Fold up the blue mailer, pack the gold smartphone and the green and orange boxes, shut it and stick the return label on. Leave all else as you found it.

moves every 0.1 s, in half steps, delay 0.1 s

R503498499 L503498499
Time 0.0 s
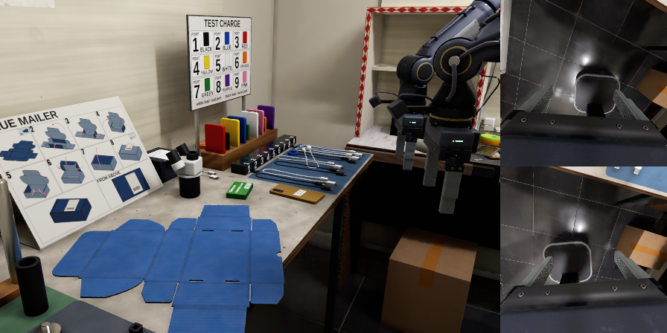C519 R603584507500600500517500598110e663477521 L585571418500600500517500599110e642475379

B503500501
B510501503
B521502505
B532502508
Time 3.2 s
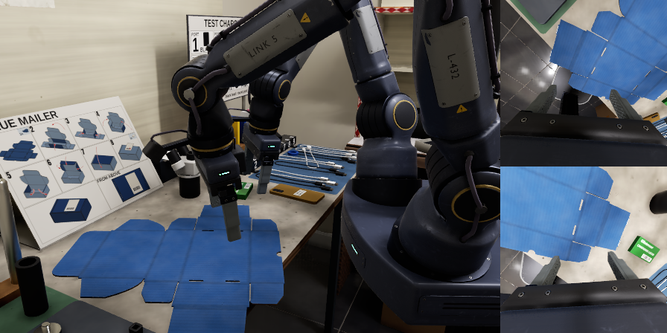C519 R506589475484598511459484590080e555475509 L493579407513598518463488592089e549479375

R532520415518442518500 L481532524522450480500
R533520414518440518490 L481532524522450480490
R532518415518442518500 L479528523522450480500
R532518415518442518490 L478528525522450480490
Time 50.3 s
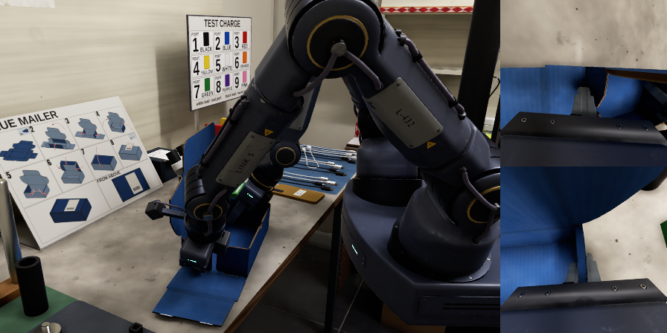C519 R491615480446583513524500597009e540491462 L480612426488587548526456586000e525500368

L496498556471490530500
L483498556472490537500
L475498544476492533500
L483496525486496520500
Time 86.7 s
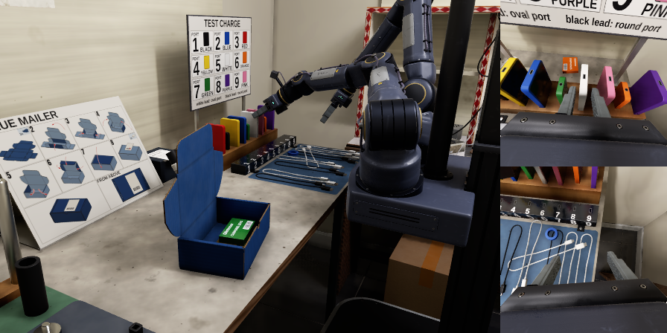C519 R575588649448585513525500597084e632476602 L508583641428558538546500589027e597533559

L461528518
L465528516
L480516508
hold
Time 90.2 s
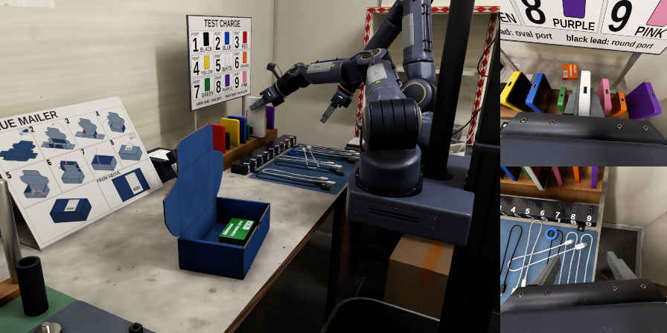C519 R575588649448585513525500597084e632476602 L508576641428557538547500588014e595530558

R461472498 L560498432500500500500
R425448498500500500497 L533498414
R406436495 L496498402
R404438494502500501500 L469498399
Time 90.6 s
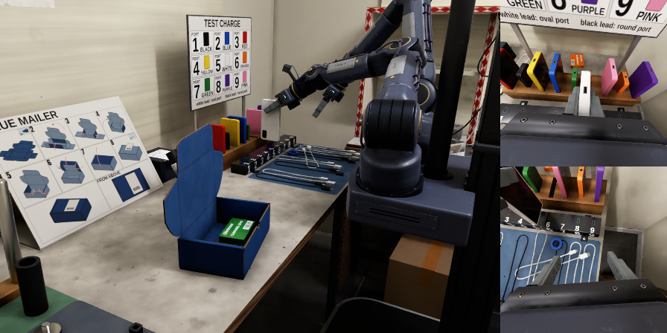C519 R567583649448585513525501597084e630476600 L518576629428557539547500588014e612521551

R403440493 L455498399
R401444492 L453498398
R402454490501500503500 L454498400
R399462487 L453498398
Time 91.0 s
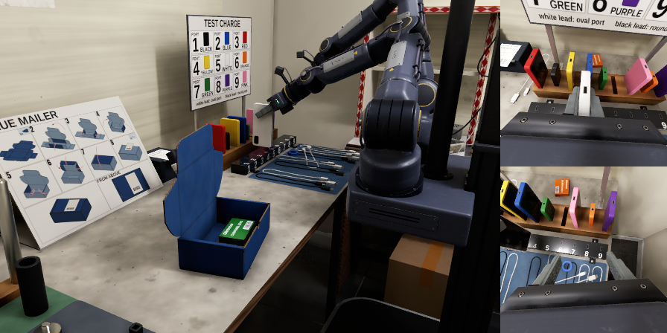C519 R543569648448585513525500597081e622475596 L509576605428557539547500588014e610508544

R400472485 L453498398
R397480481e421516487 L459498405
R400488480e421522484 L475496440
R396490480e420526486
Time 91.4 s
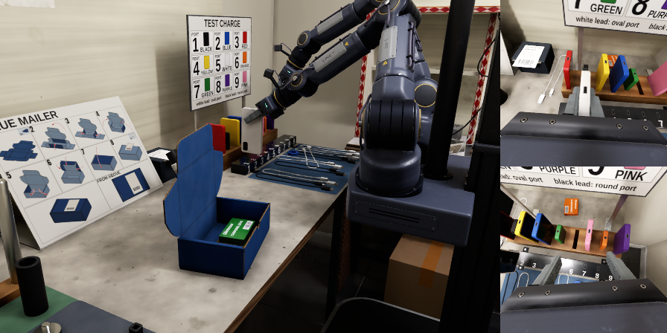C519 R522565645448584513525500597081e608477594 L500576586428557538547500588014e599495537

R399496482e422532489
R403506484501498503500e422536494
R423530492e431542503
R439546500e440544512 L501498498
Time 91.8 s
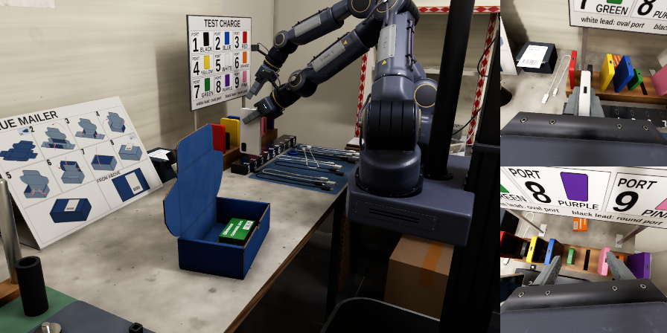C519 R501565642447584513524500597081e592483591 L500576585428558538547500588014e597493536

R469538504e465530511
Re487512507
hold
R502496496
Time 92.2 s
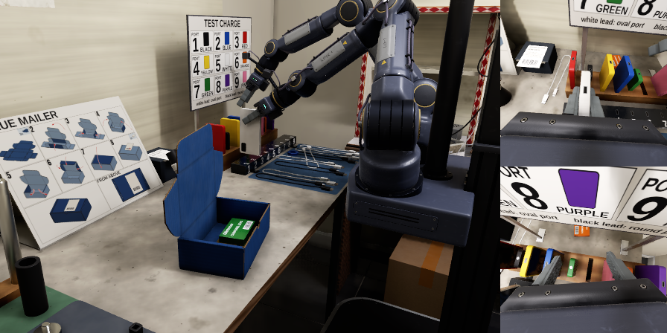C519 R495572643447584513524500597081e584489593 L499576585428558538547500588014e597493536

hold
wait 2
R502496496 L499498497
hold
L501498498
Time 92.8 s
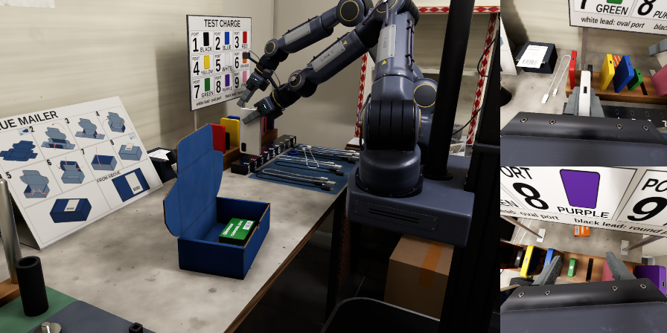C519 R495571642447584513524500597081e584489593 L499576585428558538547500588014e597493536

hold
hold
R487518500
R474538502
R467550503
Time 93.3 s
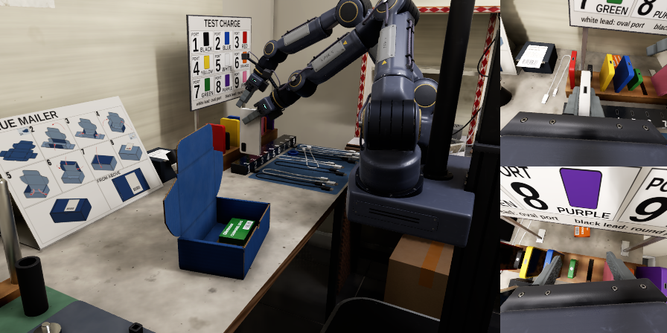C519 R493574642447584513524500597081e583490593 L499576585428557538547500588014e597493536

R469546504
R470544501
R474544502
R472542502
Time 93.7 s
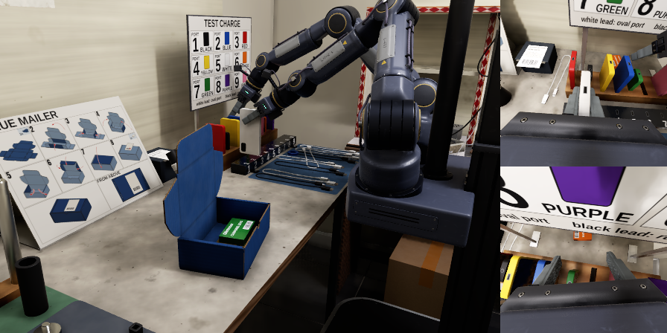C519 R487584644447584513524500597081e576498596 L499576585428558538547500588014e597493536

R471544503
R474540502
R479534502
R480530503
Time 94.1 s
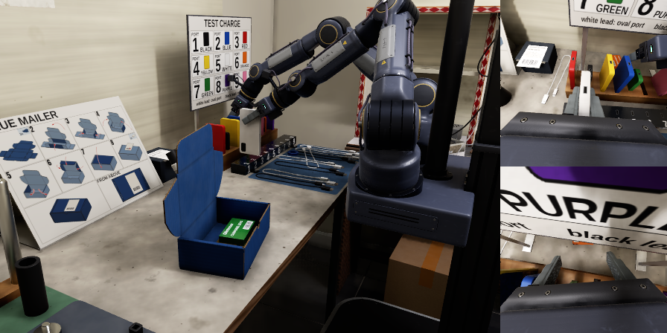C519 R481592645447584513524500597081e570506598 L499576585428558538547500588014e597493536

R483528503
R483524503
R483524503
R483524503
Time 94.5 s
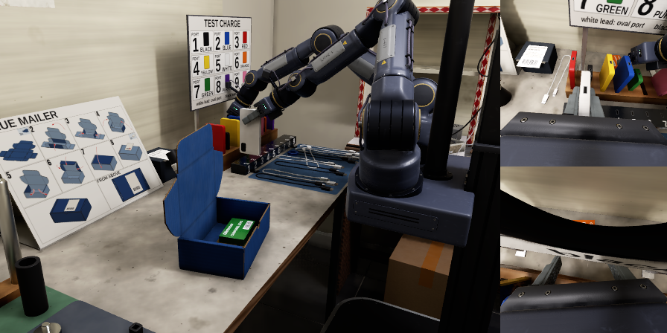C519 R477599646447584513524500597081e566512599 L499576585428558538547500588014e597493536

R484524505
R484524505
R487522504
R490512502
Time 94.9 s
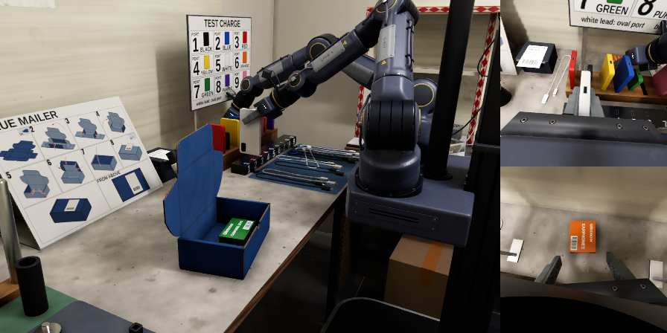C519 R473605647447584513524500597081e563519600 L499576585428558538547500588014e597493536

hold
hold
hold
R501498498500500500512
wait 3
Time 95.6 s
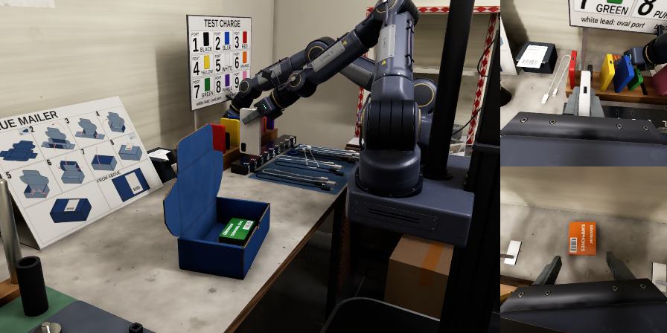C519 R472606647447584513524500597081e562522601 L499576585428558538547500588014e597493536

hold
hold
R501500498
R495508502
R488518505
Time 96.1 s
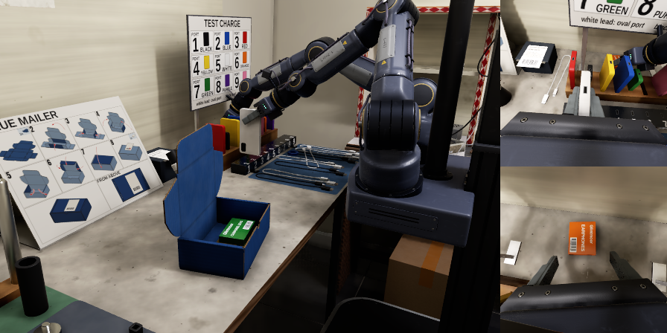C519 R472606647447584513524500597093e562522601 L499576585428558538547500588014e597493536

R486524506
R486522506
R487518504
R487518504
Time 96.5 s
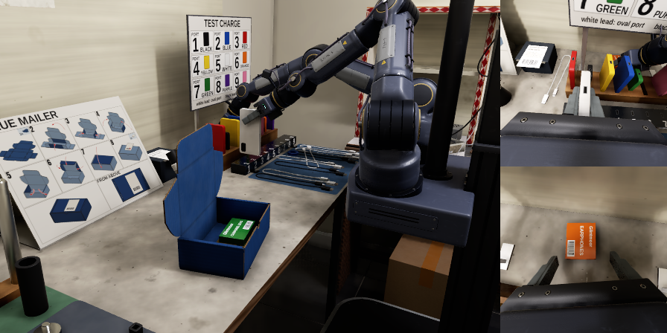C519 R469611649447584513524500597093e560529602 L499576585428558538547500588014e597493536

R487520507
R488520505
R492512503
hold
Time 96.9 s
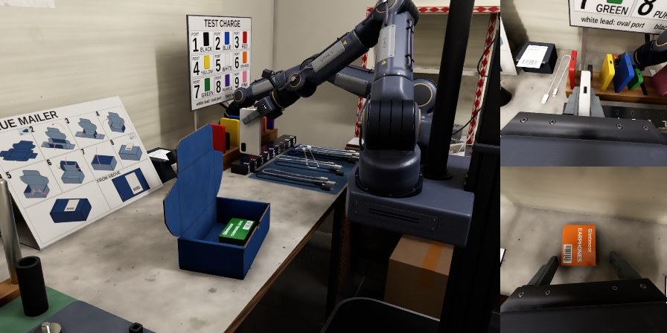C519 R466616650447584513524500597093e558536603 L499576585428558538547500588014e597493536

hold
R502496496500500500460
R502496496500500500460
R501496498500500500460
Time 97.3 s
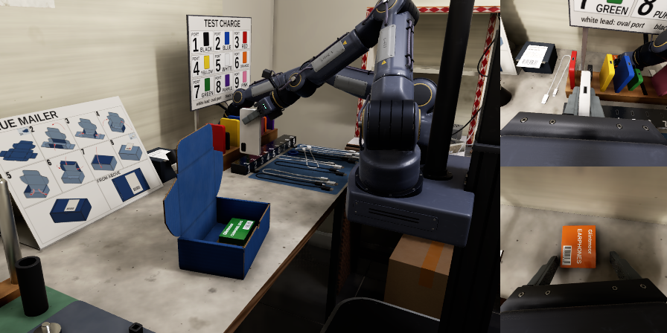C519 R466616651447584513524500597093e558538603 L499576585428558538547500588014e597493536

R501498498500500500460
R503498499502500501460
R503498499502500501460
R502498496500500500490
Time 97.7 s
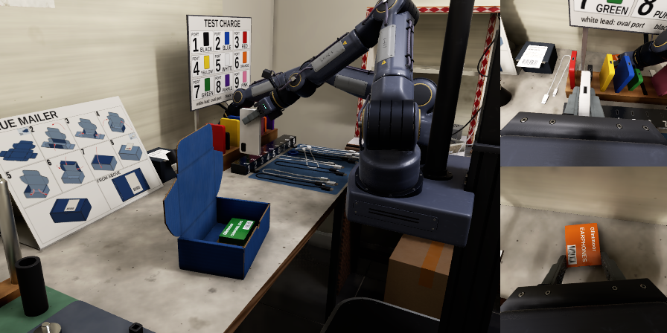C519 R466616651447584513524500597060e558537603 L499576585428558538547500588014e597493536

R501498498500500500490
R501498498500500500490
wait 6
R504498497
hold
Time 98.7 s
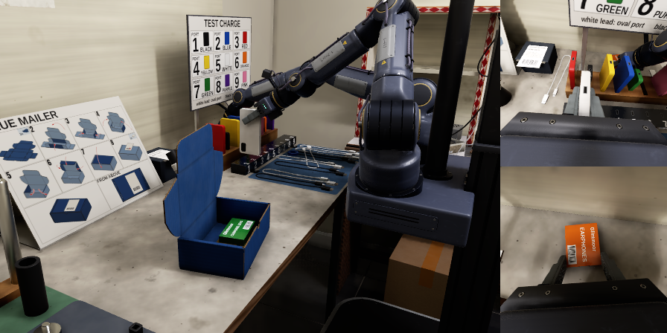C519 R466616651447584513524500597060e558537603 L499576585428558538547500588014e597493536

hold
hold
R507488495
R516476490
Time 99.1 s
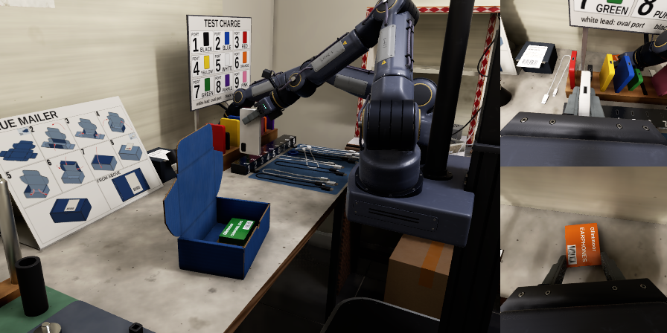C519 R466616651447584513524500597060e558537603 L499576585428558538547500588014e597493536

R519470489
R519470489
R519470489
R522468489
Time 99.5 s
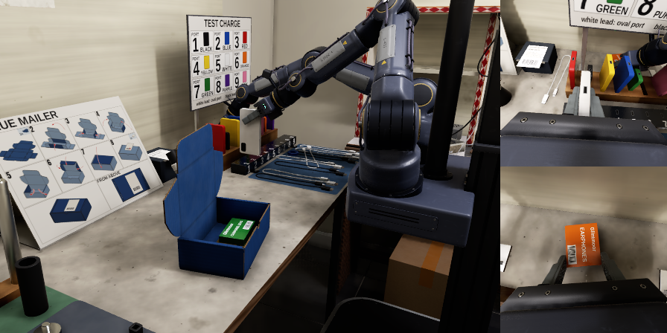C519 R469611649447584513524500597060e560529602 L499576585428557538547500588014e597493536

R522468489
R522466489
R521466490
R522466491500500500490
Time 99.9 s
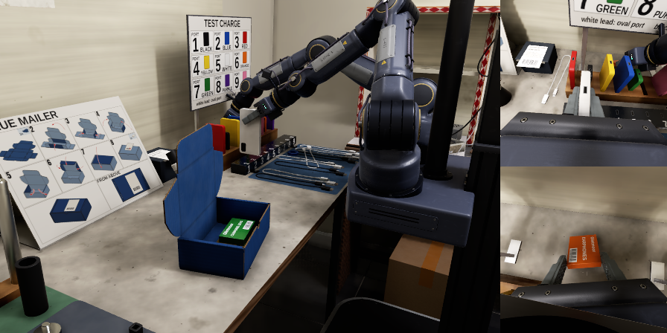C519 R473605647447584513524500597061e563520601 L499576585428558538547500588014e597493536

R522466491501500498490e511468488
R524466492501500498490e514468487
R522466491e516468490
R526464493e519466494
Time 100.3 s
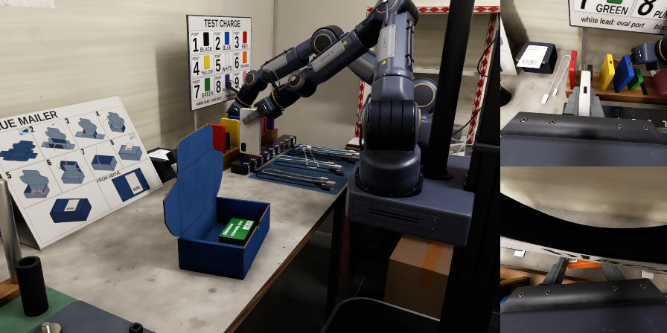C519 R478598646447584514524500597060e566512599 L499576585428558538547500588014e597493536

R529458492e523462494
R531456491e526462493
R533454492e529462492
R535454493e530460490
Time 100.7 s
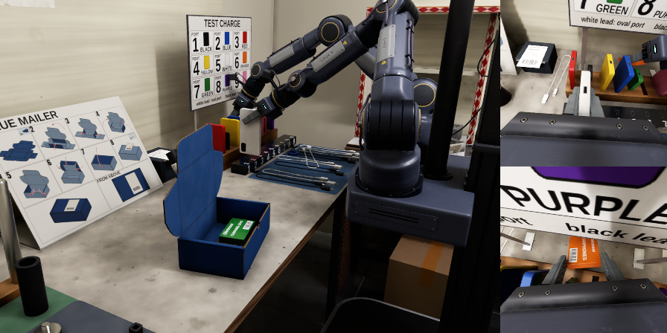C519 R483591645447584514524500597060e572503598 L499576585428558538547500588014e597493536

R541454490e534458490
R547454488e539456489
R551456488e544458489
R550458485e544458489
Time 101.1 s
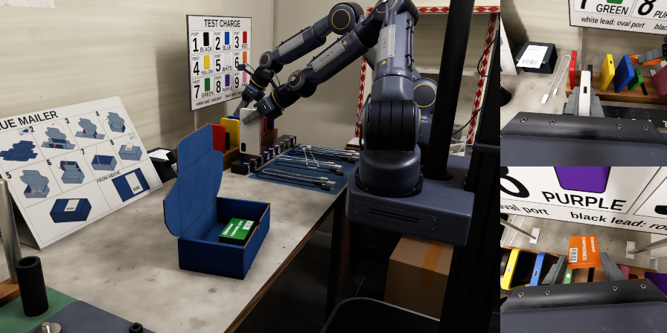C519 R492581643447584514524500597060e580494595 L499576585428558538547500588014e597493536

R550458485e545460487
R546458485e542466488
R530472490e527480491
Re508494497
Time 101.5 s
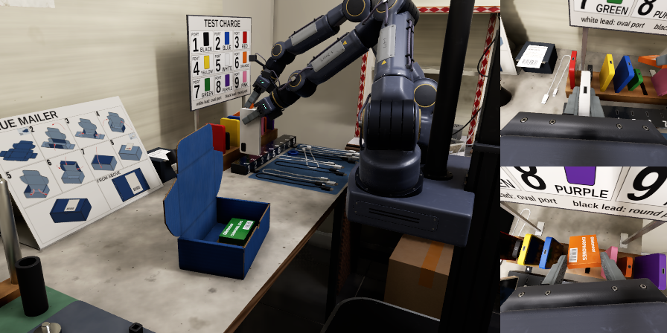C519 R502573640447584514524500597060e589485593 L499576585428558538547500588014e597493536

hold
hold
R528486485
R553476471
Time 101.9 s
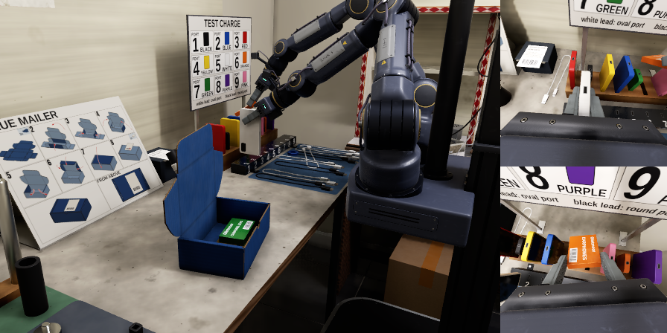C519 R503571640447584513524500597060e591484592 L499576585428558538547500588014e597493536

R567468462
R566472464 L502498496
R573478472500498500500
R581486483
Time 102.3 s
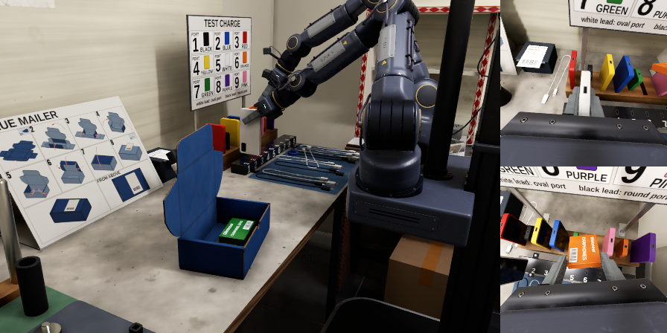C519 R514567635447584514524500597060e603477589 L499576585428557538547500588014e597493536

R590498499499498497500
R596508511499496497500
R601514522499496497500
R600516524498496499500
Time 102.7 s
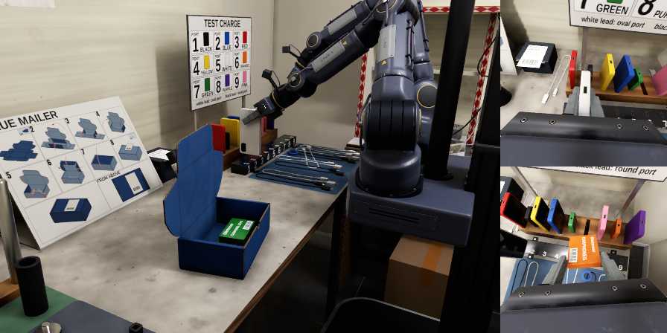C519 R534566634447584512522500597060e619473590 L499576585428558538547500588014e597493536

R600522520499494497500
R597526512501492498500 L503498504
R595530503501492498500 L512498533
R588532495500492500500 L524496566
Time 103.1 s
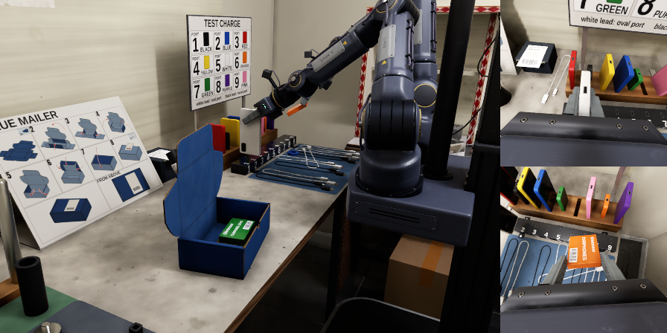C519 R552570638448585510519500598060e634473593 L499576585428558538547500588014e597494536

R586536486500490500500 L533498584
R583540477501490498500 L534498587
R581542474501490498500 L532498586
R574540475500490500500 L531496585
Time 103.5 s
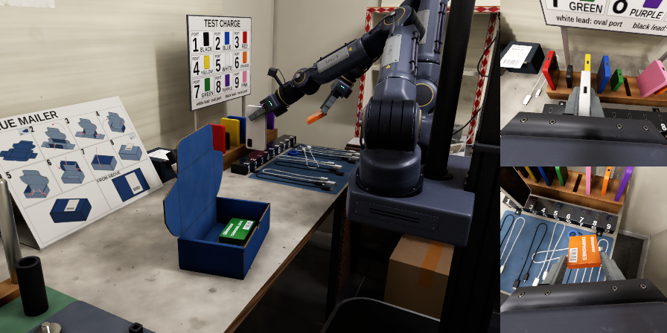C519 R571577637447584507512500599060e643473592 L504576599428558538547500589014e605504543

R548526482500492500500 L532496586
L532498586
L529498584
R499498497 L523498586
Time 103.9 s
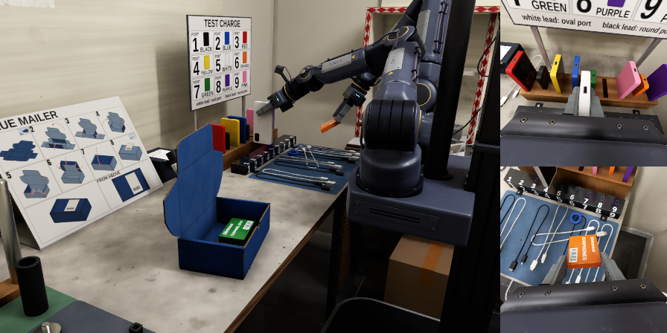C519 R583584633447585504506500600060e645474592 L512576620428558538546500589014e610516549

L505496574
L483496563
L462498548e445538528
L450498537e439532523
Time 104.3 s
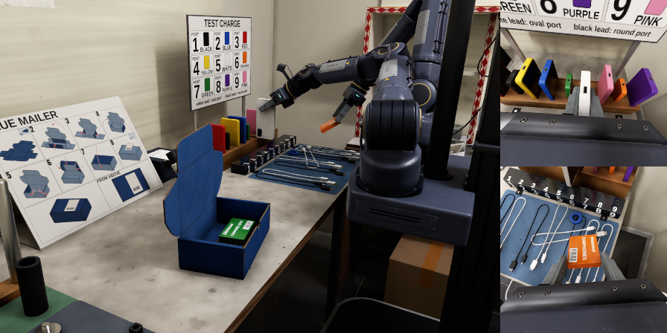C519 R583584633447585504506500600060e645474592 L513576637428558538546500589014e604526555

L451496526
L457494518
L462496517
L468498515
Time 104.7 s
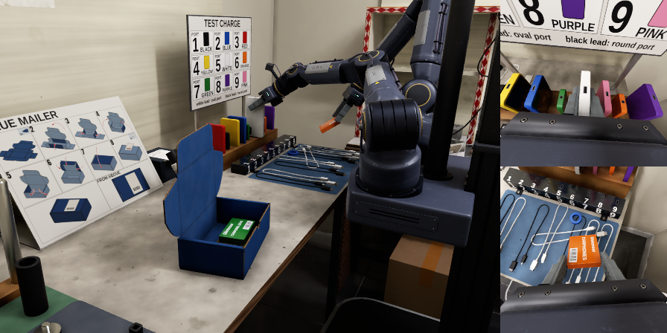C519 R583584633447585504506500600060e645474591 L503576644428558538547500588014e592531559

L478496509
hold
L502496496
hold
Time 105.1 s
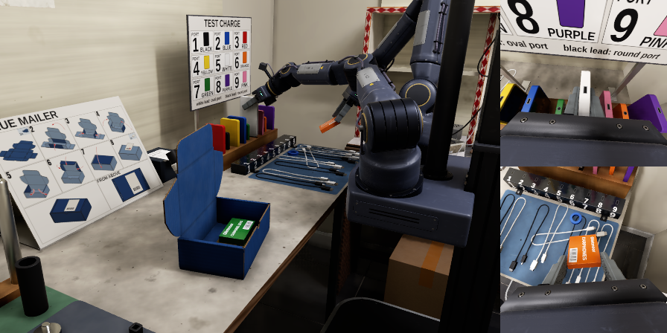C519 R583584633447585504506500600060e645474591 L498576646428558538547500588014e585533560

hold
hold
L501500498
L501504498
L502508496
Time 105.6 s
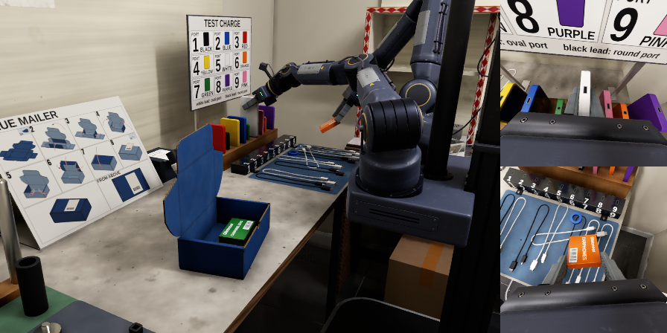C519 R583584633447585504506500600060e645474592 L498576646428558538547500588014e586533560

L502510496
L502510496
L501508498
L501508498
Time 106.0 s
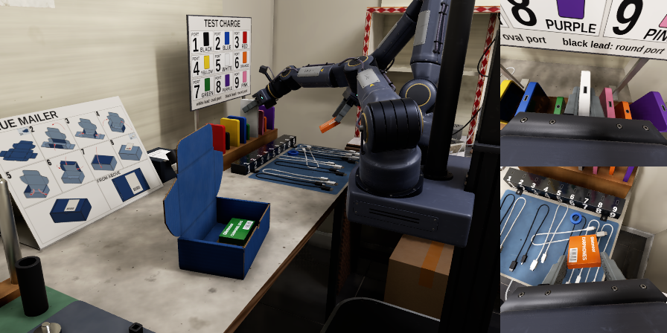C519 R583584633447585504506500600060e645474592 L498579646428558538547500588014e586535560

L501506498
L500502496
hold
hold
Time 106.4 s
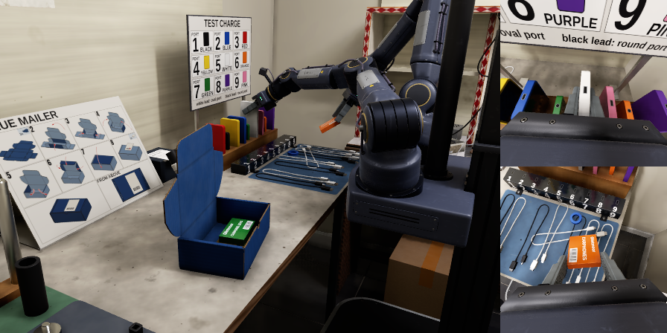C519 R583584633447585504506500600060e645474592 L498581646428558538547500588014e586536560

hold
hold
hold
L502496496
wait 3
L502514496
L502530496
L501538498
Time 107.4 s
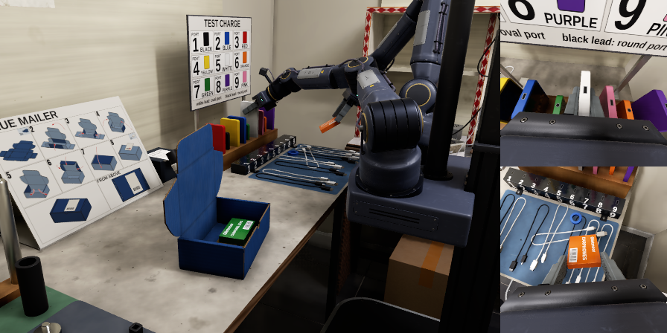C519 R583584633447585504506500600060e645474592 L498581646428558538547500588014e586536560

L501534498
L502524496
L502516496500500500514
L501508498
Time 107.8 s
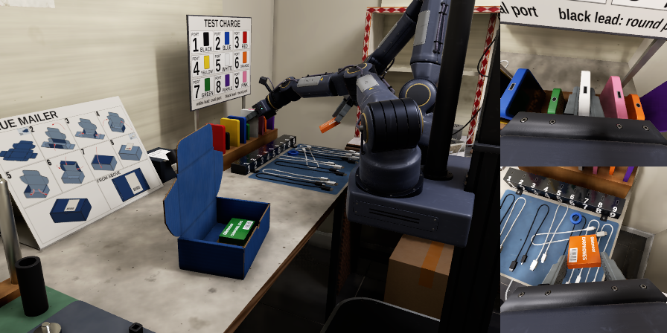C519 R583584633447585504506500600060e645474592 L498589646428558538547500588014e586540561

hold
hold
hold
hold
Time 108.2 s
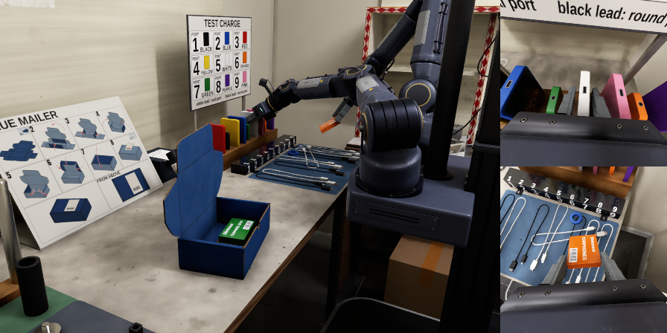C519 R583584633447585504506500600060e645474592 L498590646428557538547500588028e586541561

hold
hold
hold
hold
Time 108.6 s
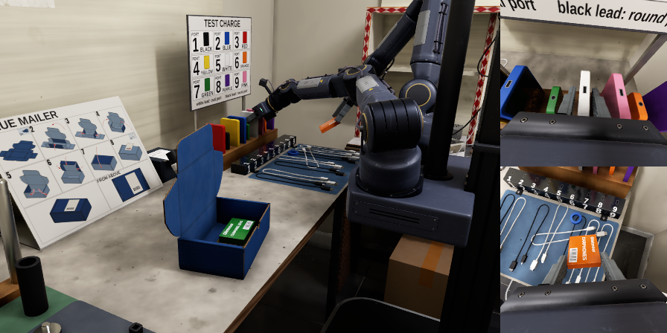C519 R583584633447585504506500600060e645474592 L498590646428558538547500588028e586541561

hold
hold
hold
L526476484
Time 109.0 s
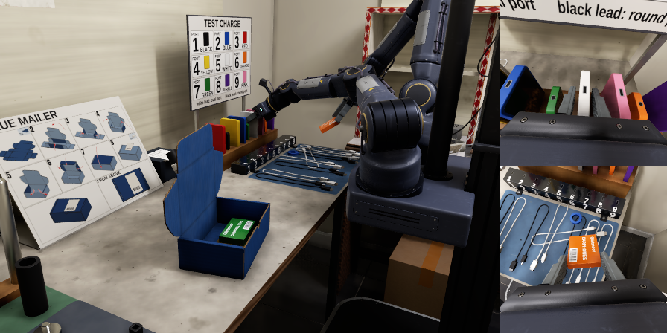C519 R583584633447585504506500600060e645474592 L498590646428558538547500588028e586541561

L551456470
L566442464
L562442462
L556436461
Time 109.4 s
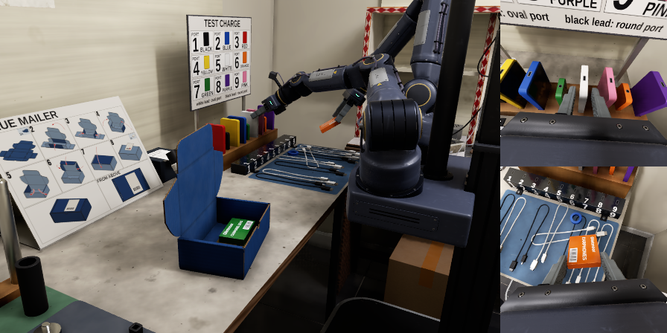C519 R583584633447585504506500600060e645474592 L509582641428557539547500588028e597533559

L549432453497500496503
L533444422493500487500
L517460392489502481505e517392441
L507476376488502476500e496388433
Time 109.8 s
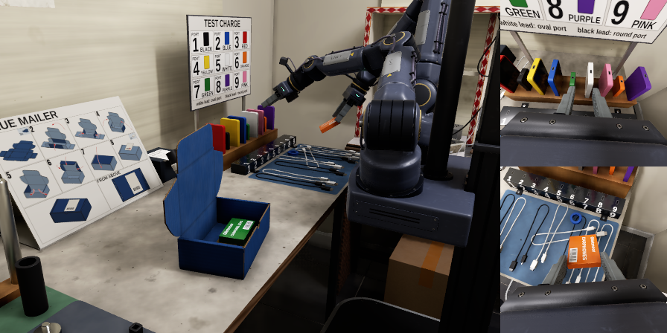C519 R583584633447585504506500600060e645474592 L517570628431562537547500588033e608518550

L506480373484504474500e479390426
L504486369484504474500
R496496495500496500500 L501490366485502472503
R466498478500476500500 L498500364485500472500
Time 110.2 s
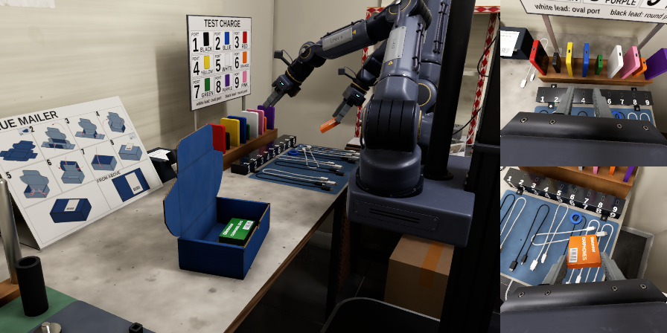C519 R583584633447585503506500600060e645474592 L518566602445577532550500586036e605495535

R434498457500452500500 L494510367484500474500
R415498447500440500500e424502526 L491520368483500476500
R415496447499440502500e419506522 L489526371485498477500
R415496446499438502500 L489530368485498477500
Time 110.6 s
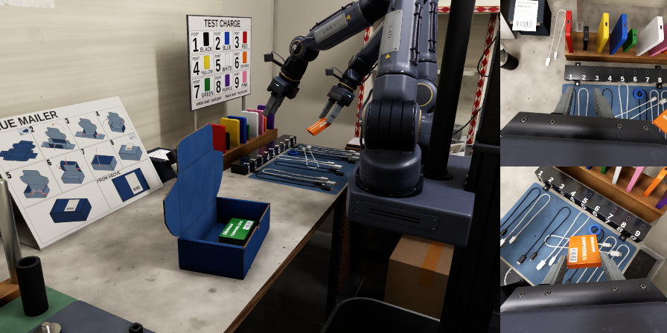C519 R569584625449585485472500596060e635474596 L518569575460589524551500586036e595480519

R419496447499440502500 L489532371486498475500
R421496448499440502500 L490530374487498478500e450478452
R421496448499440502500 L490528374487498478500e452484458
R421496448499440502500 L490530369485498477500
